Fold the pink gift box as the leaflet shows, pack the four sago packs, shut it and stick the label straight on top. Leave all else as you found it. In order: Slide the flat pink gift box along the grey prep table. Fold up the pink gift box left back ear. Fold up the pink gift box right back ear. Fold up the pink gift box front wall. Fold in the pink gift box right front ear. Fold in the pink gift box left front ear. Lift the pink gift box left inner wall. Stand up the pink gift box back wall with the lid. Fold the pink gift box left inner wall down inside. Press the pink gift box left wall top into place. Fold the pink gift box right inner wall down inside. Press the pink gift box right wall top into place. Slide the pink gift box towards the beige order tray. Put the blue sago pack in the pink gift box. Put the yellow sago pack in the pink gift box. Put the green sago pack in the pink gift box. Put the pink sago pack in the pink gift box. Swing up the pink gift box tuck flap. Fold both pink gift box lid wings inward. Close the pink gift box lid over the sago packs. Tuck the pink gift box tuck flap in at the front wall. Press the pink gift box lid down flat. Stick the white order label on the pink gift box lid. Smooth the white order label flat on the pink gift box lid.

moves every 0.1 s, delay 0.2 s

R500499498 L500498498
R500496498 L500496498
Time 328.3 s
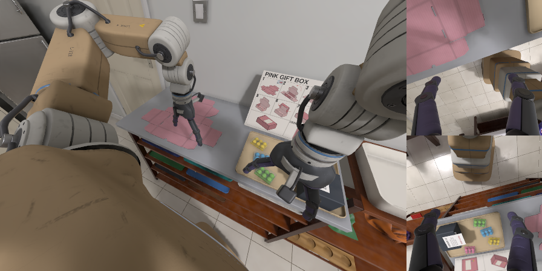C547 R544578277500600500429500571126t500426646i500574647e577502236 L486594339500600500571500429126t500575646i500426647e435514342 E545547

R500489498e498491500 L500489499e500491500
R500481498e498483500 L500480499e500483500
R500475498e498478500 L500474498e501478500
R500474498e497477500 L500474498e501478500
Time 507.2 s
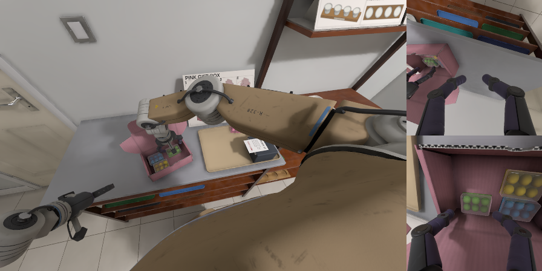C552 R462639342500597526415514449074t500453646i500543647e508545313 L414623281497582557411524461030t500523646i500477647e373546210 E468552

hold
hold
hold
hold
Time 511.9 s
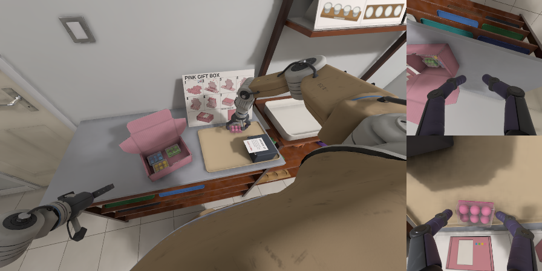C552 R553653382507598520400507501084t500450646i500550647e575548335 L414623281497582557411524461030t500523646i500477647e372546210 E468552

Rt500511500i500488500
Ri500488500
Rt500508500i500495500
Rt500496500i500497500
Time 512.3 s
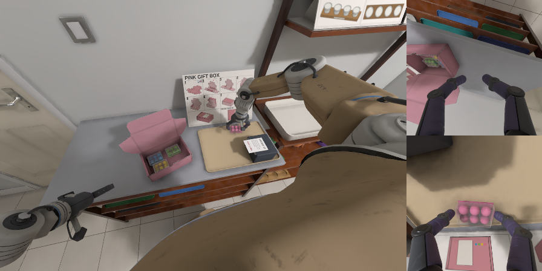C552 R553653382507598521400507501069t500457646i500543647e576548335 L414623281497582557411524461030t500523646i500477647e372546210 E468552

Rt500501500i500490499
Rt500506500i500483498
Rt500510499
Rt500514499i500483498
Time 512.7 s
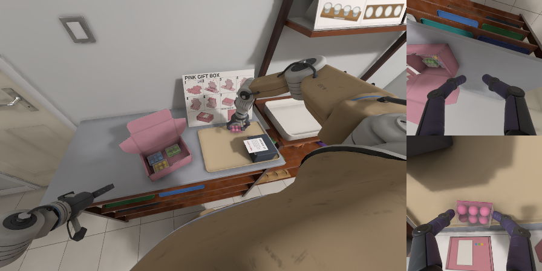C552 R553653382507598521400507501068t500455646i500539646e576548335 L414623281497582557411524461030t500523646i500477647e372546210 E468552

hold
hold
R500475499i500482497
R499452499e511469501
R497444496e511466500
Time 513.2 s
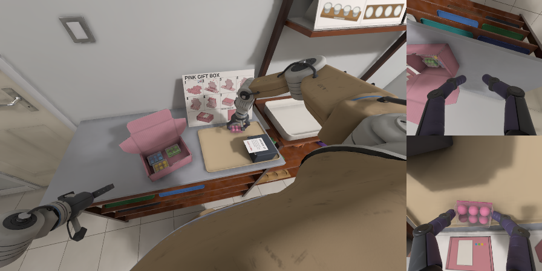C552 R553649382507598521400507501067t500456646i500540647e577546335 L414623281497582557411524461030t500523646i500477647e372546210 E468552

R492450492500498499500
R477468484500495499500
R462486476500493499500
R455496472500492498500
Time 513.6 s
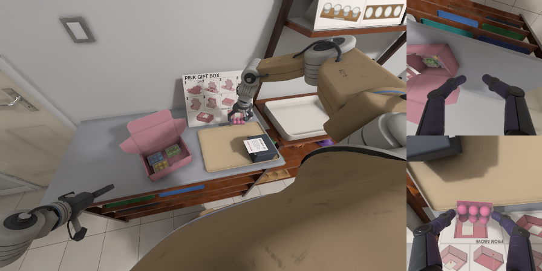C552 R550630380506597522400507499067t500456646i500540647e581534335 L414623281497582557411524461030t500523646i500477647e372546210 E468552

R454499470500492498500
R454501469499491499500e464501506
R454501470499491499500e462500504
R454500470500491499500e458501502
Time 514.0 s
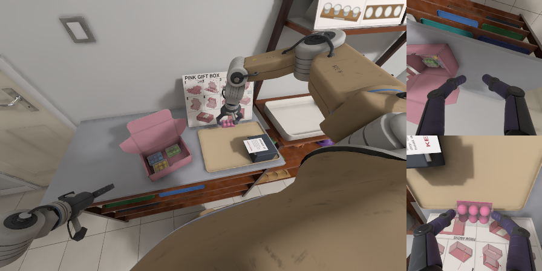C552 R531629368506597523401509486067t500456646i500540647e569534337 L414623281497582557411524461030t500523646i500477647e373546210 E468552

R454500470500491499500e457503498
R454501470500491499500e457503496
R456501471500492500500e458504493
R455500471500491500500e454503489
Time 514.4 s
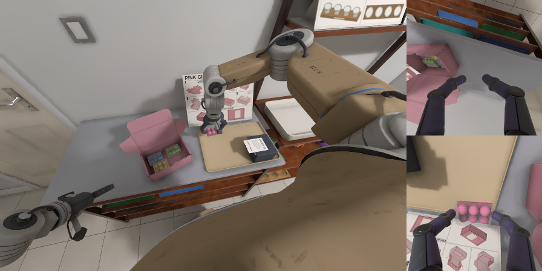C552 R508630353504597524405511471067t500456646i500540647e550535337 L414623281497582557411524461030t500523646i500477647e373546210 E468552

R454500471500491499500e452503485
R454501470500491499500e455507482
R455501470500491500500e455506479
R456500471501491500500e456504475
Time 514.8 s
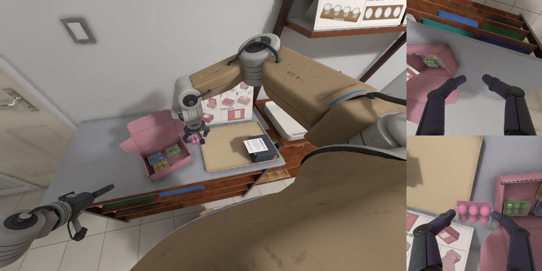C552 R487631341503597524410513459067t500456646i500540647e531537331 L414623281497582557411524461030t500523646i500477647e373546210 E468552

R459500474501492500500
R475500483500495500500
hold
hold
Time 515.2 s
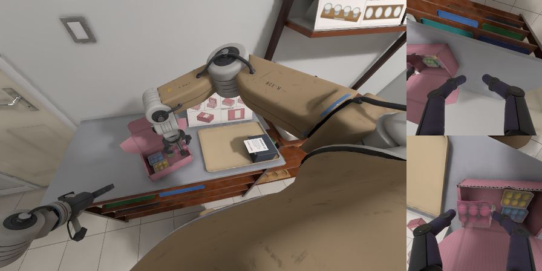C552 R471632331501597525415514450067t500456646i500540647e515538321 L414623281497582557411524461030t500523646i500477647e373546210 E468552

R503499500
hold
hold
R502499500
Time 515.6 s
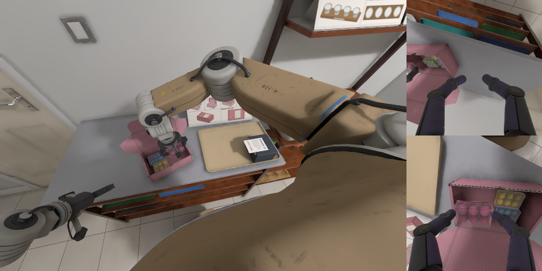C552 R470632330501597525415514449067t500456646i500540647e515538321 L414623281497582557411524461030t500523646i500477647e373546210 E468552

R503499501
hold
hold
hold
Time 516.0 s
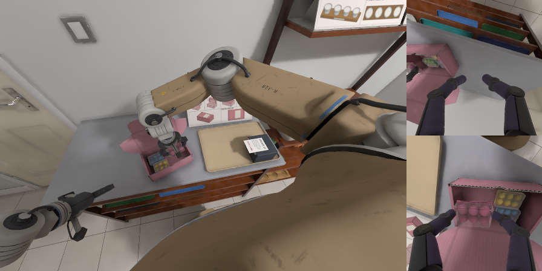C552 R471632331501597525415514449067t500456646i500540647e516538321 L414623281497582557411524461030t500523646i500477647e373546210 E468552

R502514499
R502530499
R501535500501500500500
R501532499
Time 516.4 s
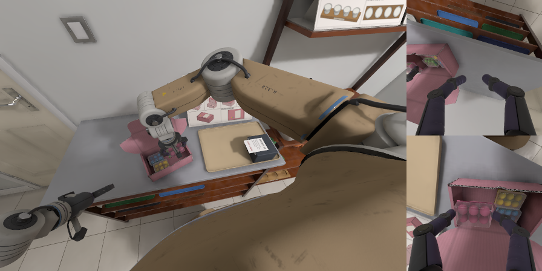C552 R471639331501597524415514449067t500456646i500540647e515543320 L414623281497582557411524461030t500523646i500477647e373546210 E468552

R501526499
R502520499t500509499i500486498
R502510499t500503500i500495500
Rt500499500i500501500
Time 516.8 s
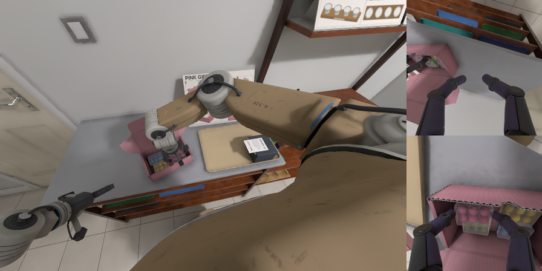C552 R470650331502597525415515449067t500456646i500540647e513552317 L414623281497582557411524461030t500523646i500477647e373546210 E468552

Rt500497500i500503500
R502499500
hold
R502495500
